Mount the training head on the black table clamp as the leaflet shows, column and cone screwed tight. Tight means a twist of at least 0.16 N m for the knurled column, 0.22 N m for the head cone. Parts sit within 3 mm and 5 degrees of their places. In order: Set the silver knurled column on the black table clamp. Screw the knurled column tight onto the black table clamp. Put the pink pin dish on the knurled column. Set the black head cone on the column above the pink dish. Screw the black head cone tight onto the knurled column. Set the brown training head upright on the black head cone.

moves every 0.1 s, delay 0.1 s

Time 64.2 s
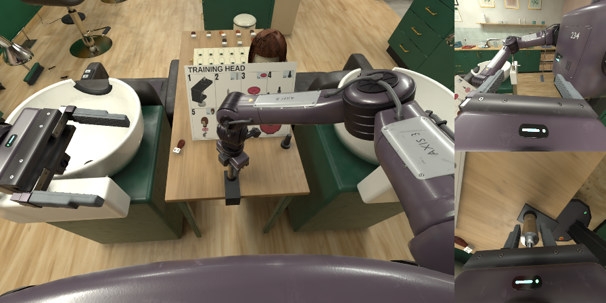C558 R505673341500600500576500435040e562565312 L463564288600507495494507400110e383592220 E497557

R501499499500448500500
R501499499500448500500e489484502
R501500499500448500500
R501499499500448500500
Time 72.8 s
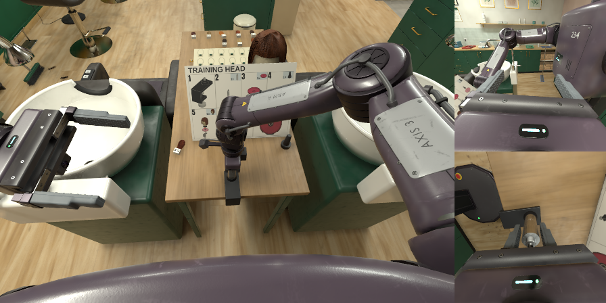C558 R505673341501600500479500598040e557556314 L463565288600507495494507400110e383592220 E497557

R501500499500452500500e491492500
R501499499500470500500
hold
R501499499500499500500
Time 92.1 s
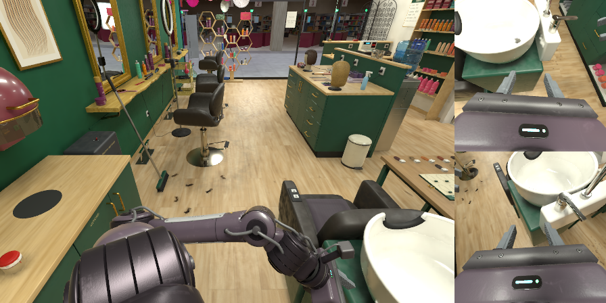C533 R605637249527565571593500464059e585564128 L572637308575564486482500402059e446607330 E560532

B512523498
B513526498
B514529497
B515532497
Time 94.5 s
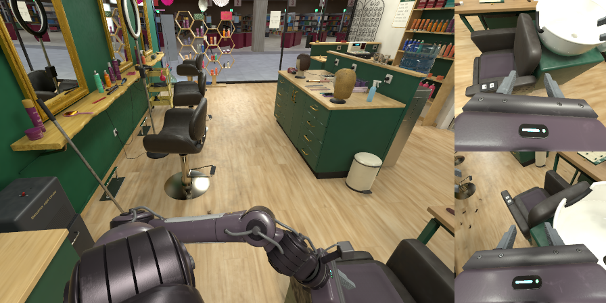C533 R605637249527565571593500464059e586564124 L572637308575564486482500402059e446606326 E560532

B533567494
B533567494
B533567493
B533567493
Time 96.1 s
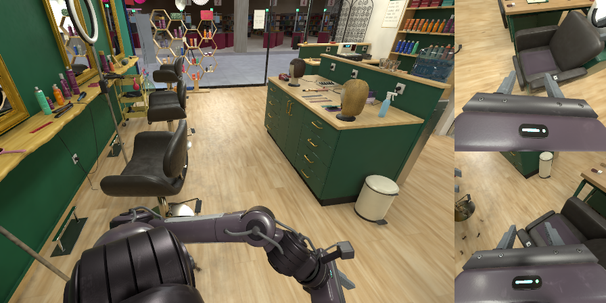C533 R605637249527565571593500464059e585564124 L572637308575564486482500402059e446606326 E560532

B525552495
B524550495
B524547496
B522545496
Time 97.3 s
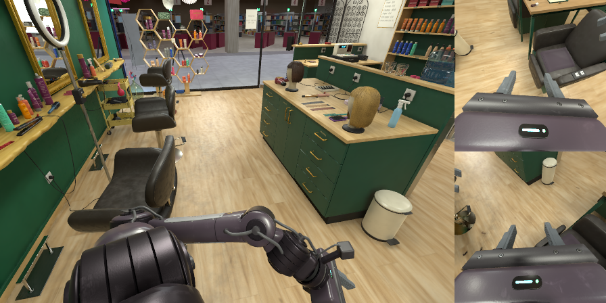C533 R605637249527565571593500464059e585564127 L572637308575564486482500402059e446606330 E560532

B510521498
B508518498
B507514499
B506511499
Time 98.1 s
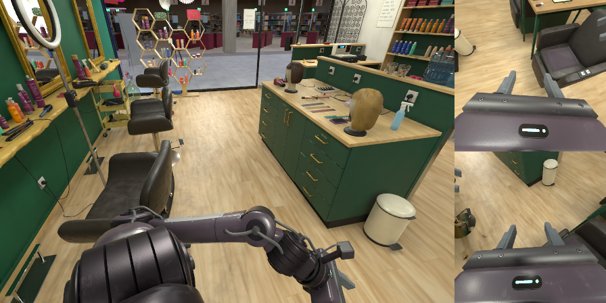C533 R605637249527565571593500464059e585564128 L572637308575564486482500402059e446606330 E560532

B506506494
B510511489
B514515484
B519520480
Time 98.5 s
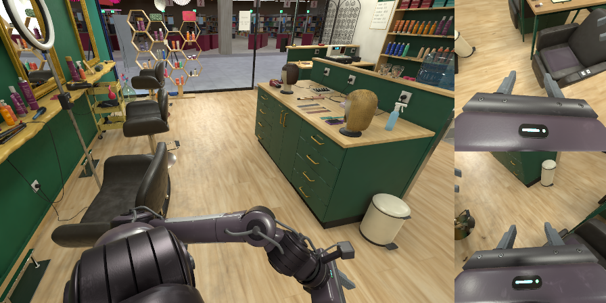C533 R605637249527564571593500464059e586564128 L572637308575564486482500402059e445607329 E560532

B523524476
B526527473
B530530469
B534534465
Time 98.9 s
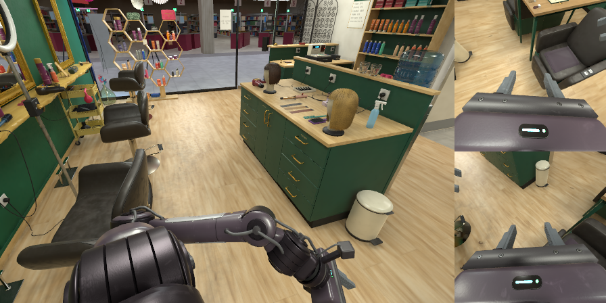C533 R605637249527564571593500464059e586564129 L572637308575564486482500402059e447607331 E560532

B537537462
B539540459
B542542456
B545544453
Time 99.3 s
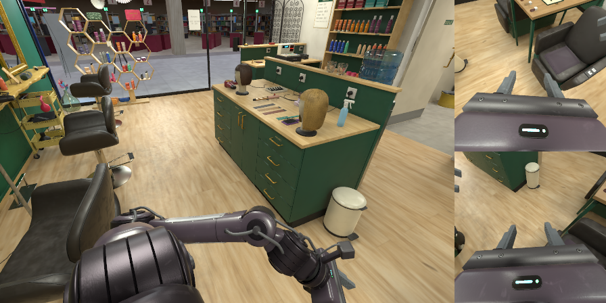C533 R605637249527564571593500464059e585564128 L572637308575564486482500402059e447607330 E560532

B547546452
B548548450
B549549449
B551550448
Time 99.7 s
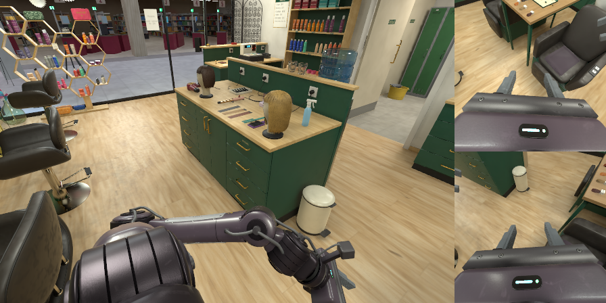C533 R605637249527565571593500464059e586564126 L572637308575564486482500402059e444607325 E560532

B551550448
B551550447
B551550447
B551550448
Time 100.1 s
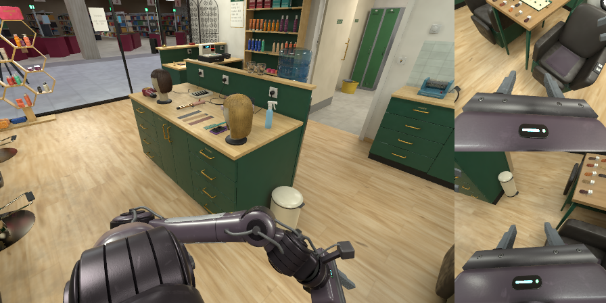C533 R605637249527565571593500464059e586564126 L572637308575564486482500402059e443607325 E560532

B550549449
B548547450
B546545452
B544544455
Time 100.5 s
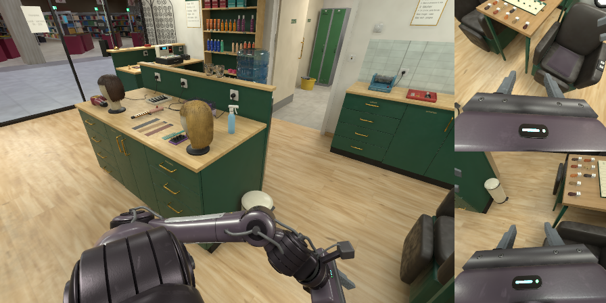C533 R605637249527565571593500464059e585564127 L572637307575564486482500402059e446606329 E560532

B542542457
B539539459
B536536462
B533533465
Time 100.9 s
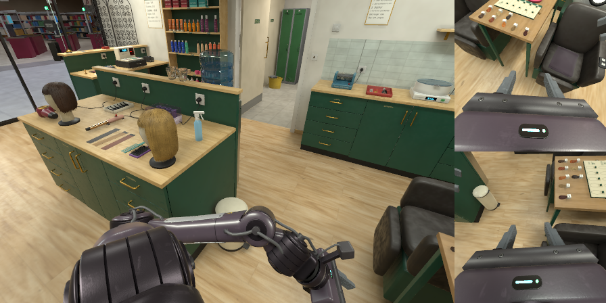C533 R605637249527565571593500464059e585564127 L572637307575564486482500402059e446606329 E560532

B529530469
B525527473
B521523477
B518518481
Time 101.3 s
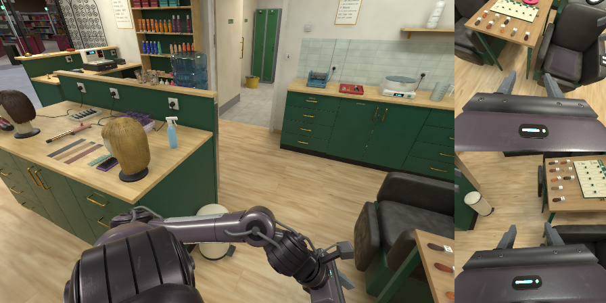C533 R605637249527565571593500464059e585564127 L572637307575564486482500402059e446606329 E560532

B514514486
B510510490
B505506494
B502503497
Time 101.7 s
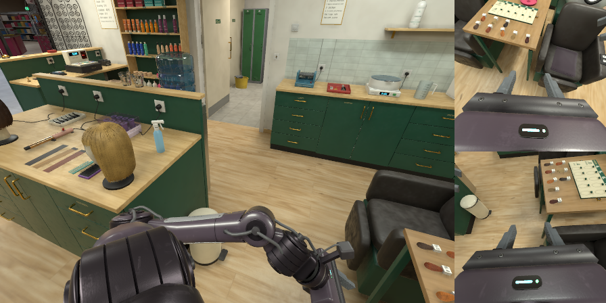C533 R605637249527565571593500464059e584564127 L571637307575564486482500402059e445606329 E560532

B504504497
B511509492
B518515486
B524521481
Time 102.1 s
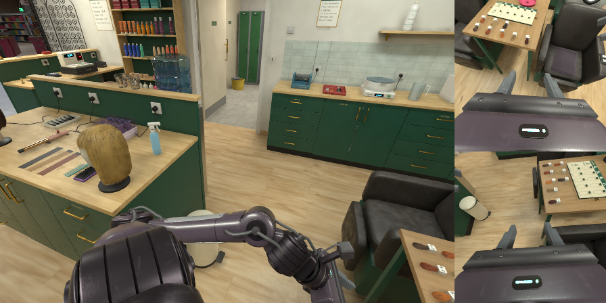C532 R606637250527564572593500464059e586564129 L572637309575564486482500402059e446607330 E560532

B530526477
B535530473
B539533469
B543536466
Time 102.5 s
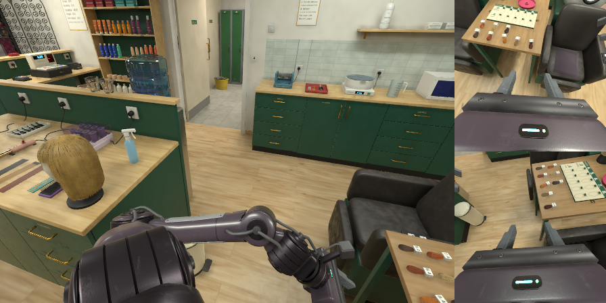C533 R605637249527565571593500464059e586564128 L572637308575564486482500402059e447607330 E560532

B547539463
B550541461
B552543459
B552544459
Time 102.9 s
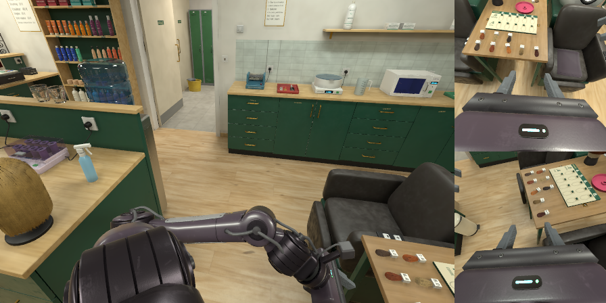C533 R605637249527565571593500464059e585564128 L572637308575564486482500402059e447607330 E560532

B552544459
B552543459
B551542460
B549541462
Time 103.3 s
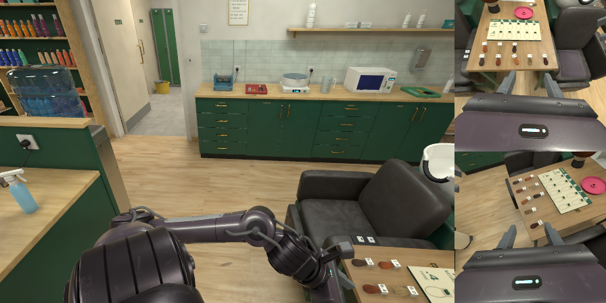C533 R605637249527565571593500464059e585564126 L572637308575564486482500402059e444606326 E560532

B546538464
B542535467
B538532470
B533528474
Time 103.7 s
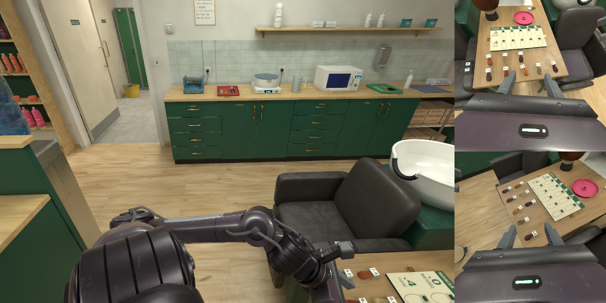C533 R605637249527565571593500464059e585564126 L572637307575564486482500402059e444606326 E560532

B527523478
B521518483
B515513488
B508508493
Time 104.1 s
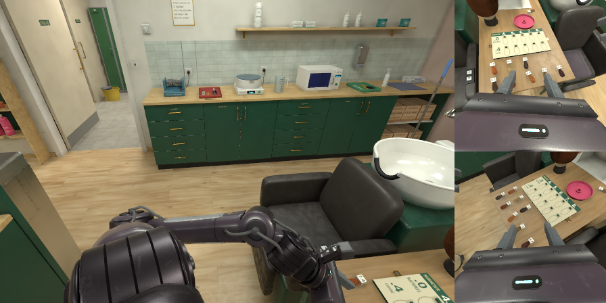C533 R604637248527565571593500464059e584564127 L571637307575564486482500402059e445606329 E560532

hold
hold
hold
hold
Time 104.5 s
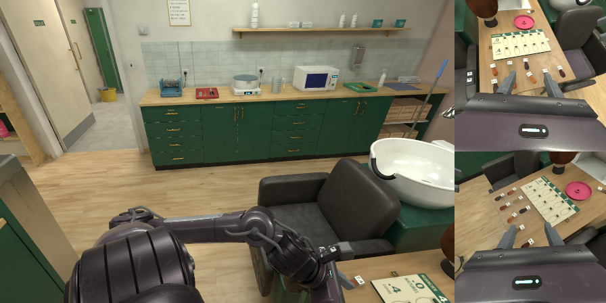C533 R605637249528564571593500464059e585564128 L572637308575564486482500402059e446606330 E560532

hold
hold
hold
hold
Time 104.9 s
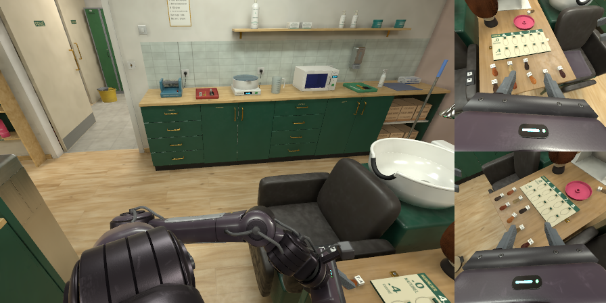C533 R605637249527565571593500464059e585564128 L572637308575564486482500402059e446606330 E560532

hold
hold
E496500
E478503
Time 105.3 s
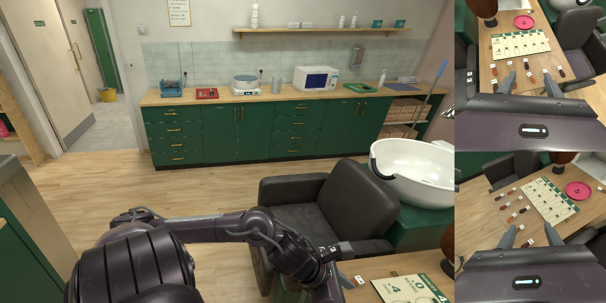C533 R605637249527565571593500464059e585564128 L572637308575564486482500402059e446606330 E560532

E448508
E415513
E387518
E372520
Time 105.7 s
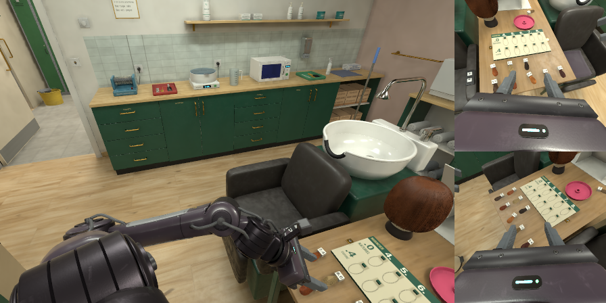C535 R593636280504565576600500495059e612563159 L544636326576564510513500401059e417605309 E542534

E371520
E386518
E413513
E449508
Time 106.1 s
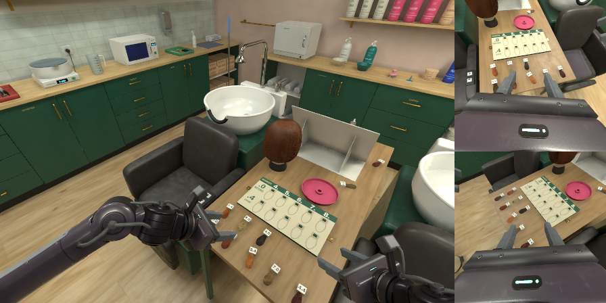C540 R556634320466565569590500544059e631561223 L490634335561564546560500420059e388604258 E513539

hold
hold
hold
hold
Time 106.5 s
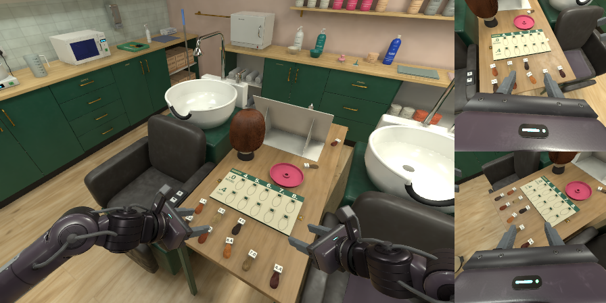C541 R548634324461565565586500552059e631561234 L481634334557564551566500425059e386603249 E508540

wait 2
B501501499
B505505494
B513512484
B523520472
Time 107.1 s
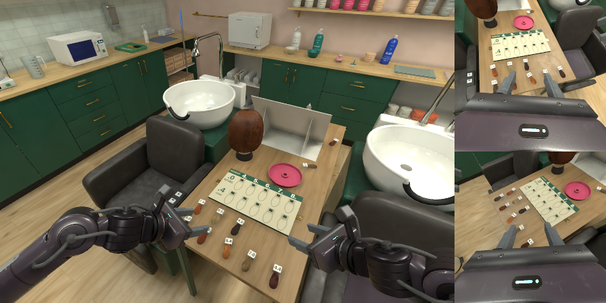C541 R548634325461564566586500551059e630561236 L481633335557564551566500425059e385604251 E508540

B531527462
B538533455
B543537449
B547540444
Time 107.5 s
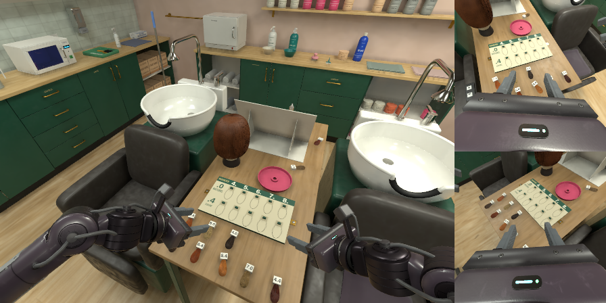C541 R548634325461565565586500552059e631561235 L481634335557564551566500425059e387604249 E508540

B549541442
B548541443
B546539445
B542536449
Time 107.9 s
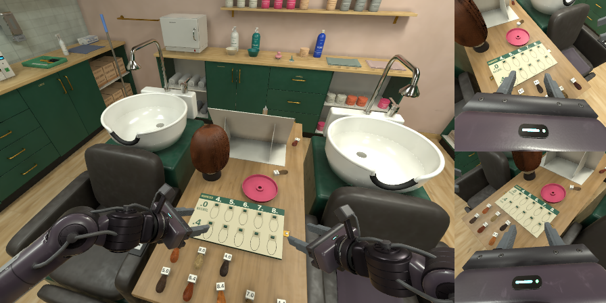C541 R548634324461565565586500552059e633561233 L482634334558564551566500425059e388603243 E508540

B537531455
B530526464
B522519473
B513512483
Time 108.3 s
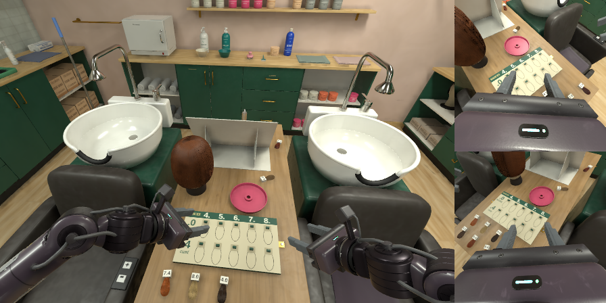C541 R549634323461565565586500552059e633561232 L482634333558564550566499425059e387603245 E508540

hold
hold
hold
hold
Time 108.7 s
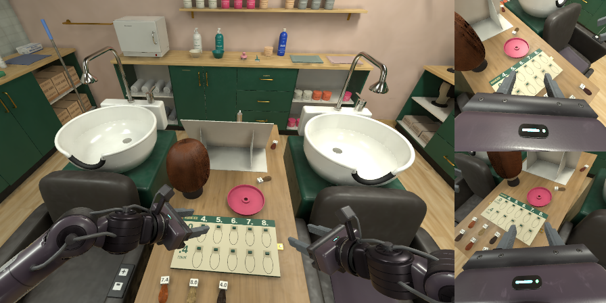C541 R548634324461564566586500551059e631561234 L481633334557564551566500425059e386603249 E508540

hold
hold
hold
hold
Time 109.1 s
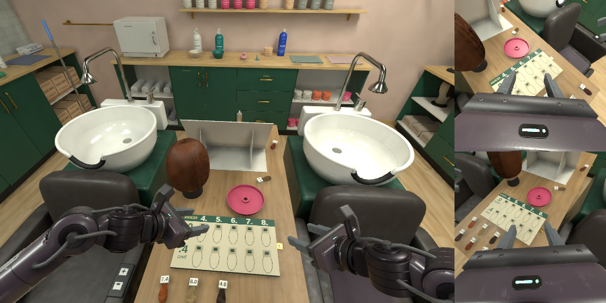C541 R548634324461565565586500552059e631561233 L481634334557564551566500425059e387603248 E508540

hold
R500500498
R500503499e500503502 L500503499e501504502
R500508500e500509502 L500509500e501510502
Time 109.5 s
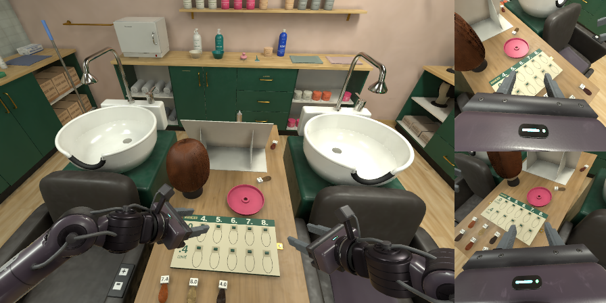C541 R548634324461564566586500552059e631561234 L481634334557564551566500425059e386603249 E508540

R500514500e500515502 L499514500e501516502
R499519499e500519501 L499518499e501520501
R499522499e500522502 L500523498e501522500
R500525498e500523503 L500525499e501523499
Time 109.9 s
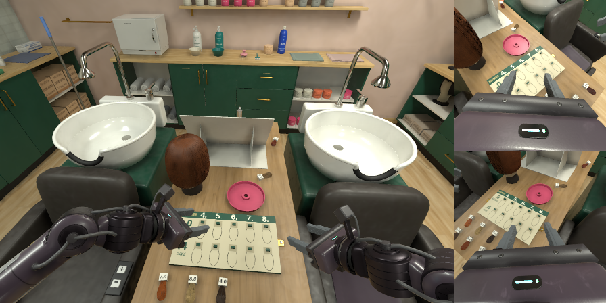C541 R548635324461565565586500552059e631560234 L482635334557564551566500425059e386602248 E508540

R500524499e500522503 L499524499e501522499
R500521499e500521502 L500521499e501521500
R500518499e500519501 L500518499e501520502
R500518499e500519501 L500518499e501520502
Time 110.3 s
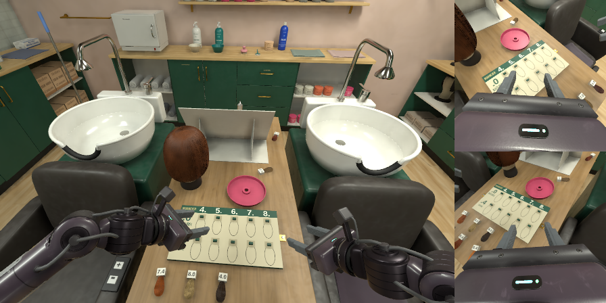C541 R548636324461565565586500552059e631561234 L481636334557564551566500425059e387604248 E508540

R500518499e500519501 L499517499e501520502
R500519499e500520502 L499518499e501521501
R499519499e500520502 L500520499e501521501
R499518499e500520501 L500519499e501520502
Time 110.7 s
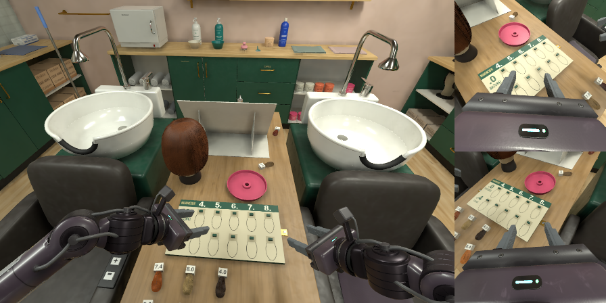C541 R548636324461565565586500552059e631561235 L481636334557564551566500425059e387604248 E508540

R500518499e500520501 L500518499e500520502
R500520499e500520501 L500519499e501521501
R500519499e500520502 L499519499e501521501
R500519499e500520501 L499519499e500521501
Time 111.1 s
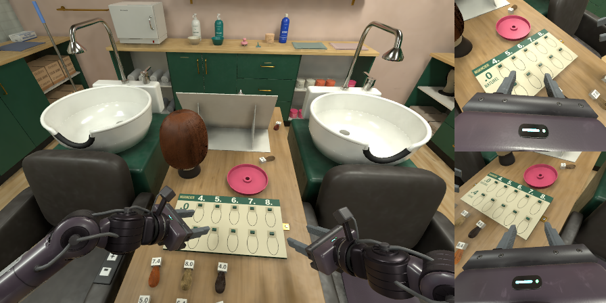C541 R548636324461565565586500551059e631561235 L481635334557564551566500425059e387604248 E508540

R500520499e500521501 L500520499e500521501
R500519499e500520501 L500519499e501521502
R500516499e500519501 L500517499e500520502
R499513499e500518499 L500512499e500519504
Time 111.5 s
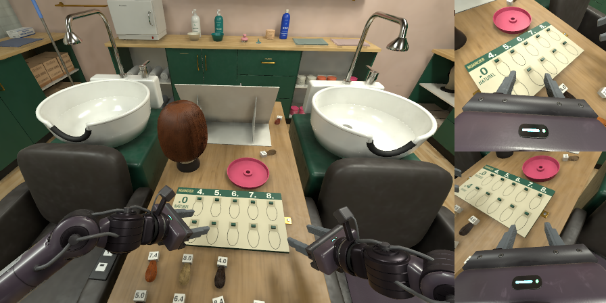C541 R548635324461564566586500552059e631560234 L482635334557564551566500425059e387603248 E508540

R499507499e500512500 L499507499e500512503
R500502499
hold
hold
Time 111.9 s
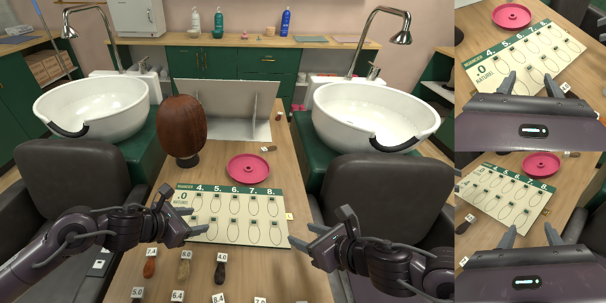C541 R548634324461564566586500551059e631561234 L481633334557564551566500425059e386603249 E508540

hold
hold
R497499508 L500500499
R493498519500501500500
R489496531500502500500
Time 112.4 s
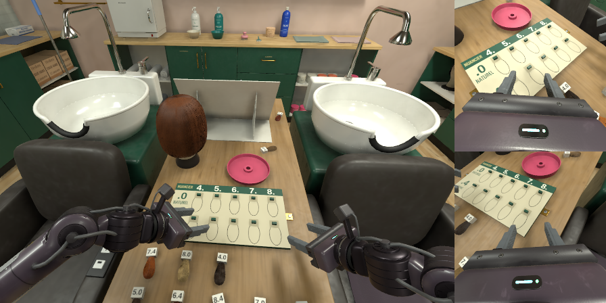C541 R547634327461564566586500551059e630561239 L481634334557564551566500425059e386604249 E508540

R486495540500502500500
R484495545500502500500
R484494546500503500500e481497546
R484493547e479495544
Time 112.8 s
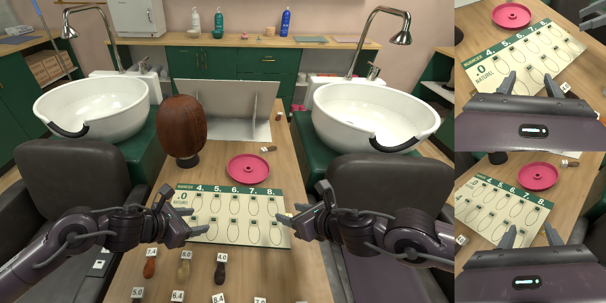C541 R540632348463565567588500548059e624561258 L481634334557564551566500425059e387603249 E508540

R484493547501502500500
R484495546501503500500
R485495546500503500500
R485497543500502500500
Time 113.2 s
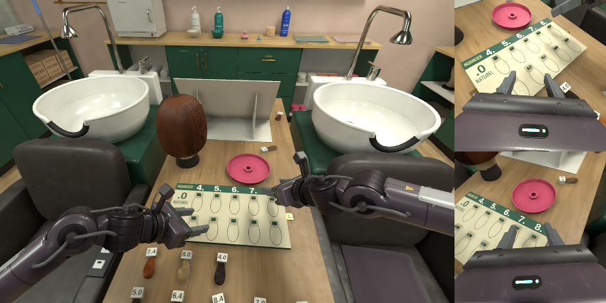C541 R533629369466564568589500545059e613560275 L481633334557564551566500425059e387603249 E508540

R486501539
R488508532501501500500
R489514525
R492515518
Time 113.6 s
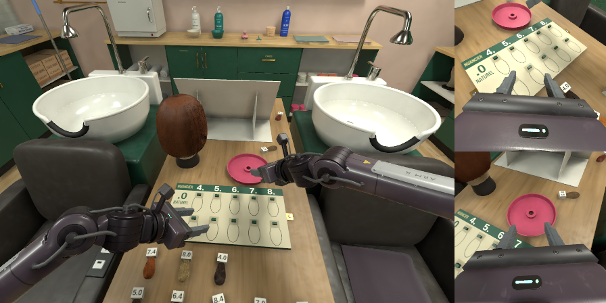C541 R528632383466564569590500544059e601563285 L482633334557564551566500425059e387603248 E508540

R495512512
R497505505
R500502500
hold
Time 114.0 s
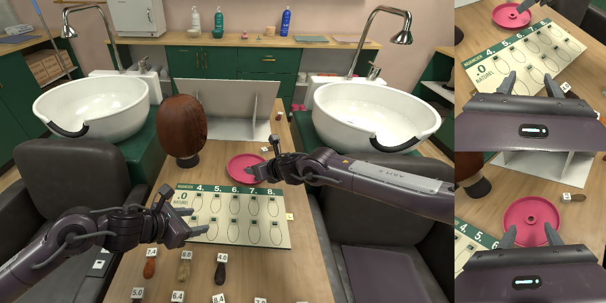C541 R526636388467564569590500544059e598565287 L482633334557564551566500425059e387603248 E508540

hold
hold
R500499499
R498502503
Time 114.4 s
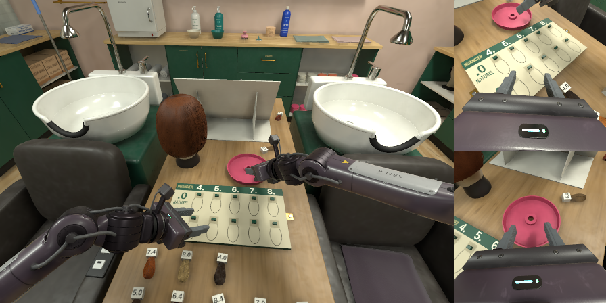C541 R526636388467564569590500544059e598566287 L481633334557564551566500425059e387603248 E508540

R496507509500501500500
R494513515
R492516518
R492516517500500500466
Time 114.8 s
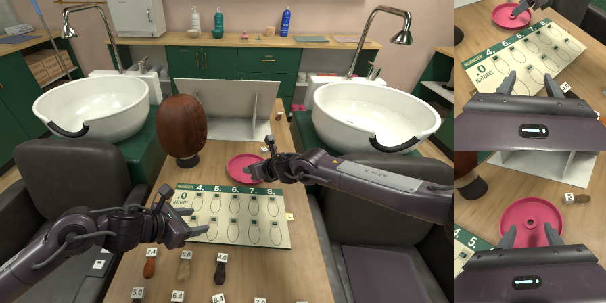C541 R523643395467564569590500543059e590569290 L482633334557564551566500425059e387603248 E508540

R493513514
R495509509
hold
hold
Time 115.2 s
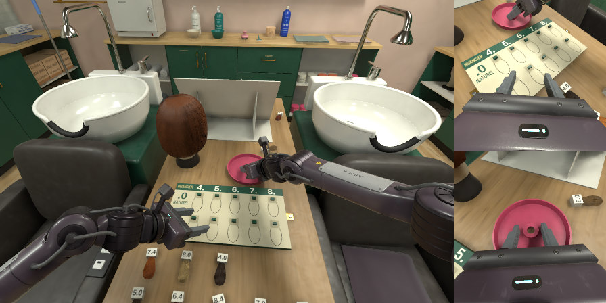C541 R521646399467564569590500543034e584572293 L482633334558564551566500425059e387603248 E508540

hold
hold
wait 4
R502498499
hold
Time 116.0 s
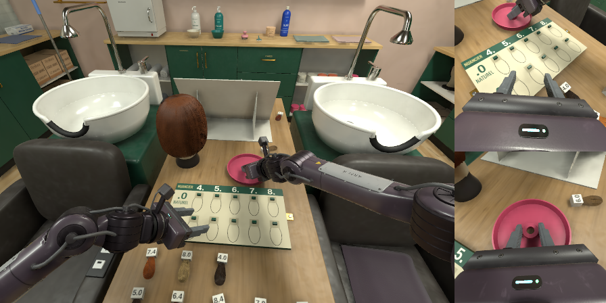C541 R521646399467564569590500543034e584572293 L482633334558564551566500425059e387603248 E508540

hold
hold
R501489499 L503496506501496500540
R501477499e502486502 L506492514501492500540
R502464498 L509488521502487500540
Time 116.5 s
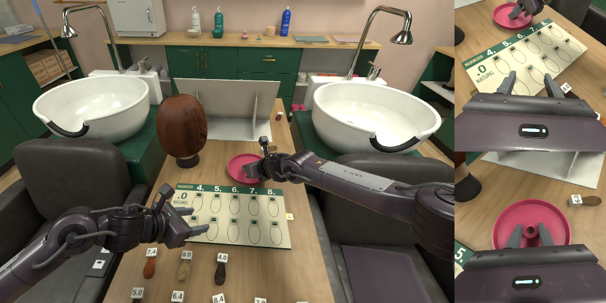C541 R521641399467564569590500543034e585569293 L483632337554564554571500429059e389606250 E508540

R504458494 L510486525503484500540
R510458485 L511485525502482500540
R518462475 L511485524502481500535
R525470467 L511486522502482500500
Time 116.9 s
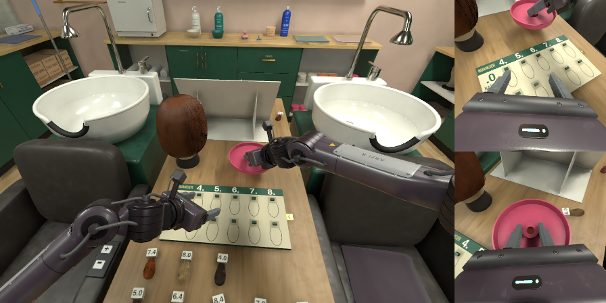C541 R524626395467564569590500543034e596560288 L487627347541562567585502447096e400614260 E508540

R529477462 L511487519502482500500
R530480460 L510489517502481501500
R529480460 L509490516502481501500
R528480460 L506491515502482501500
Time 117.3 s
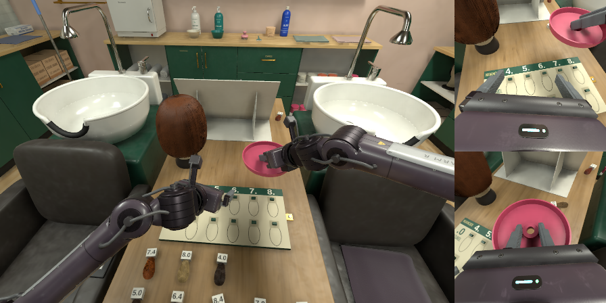C541 R538614376467564570590500543034e612555275 L492622357516560578597504477110e408614273 E508540

R528480460 L504492515502483502500
R529481460 L502493515503484502500
R529481460 L500493515505486502500
R529480460 L497494515506487502500
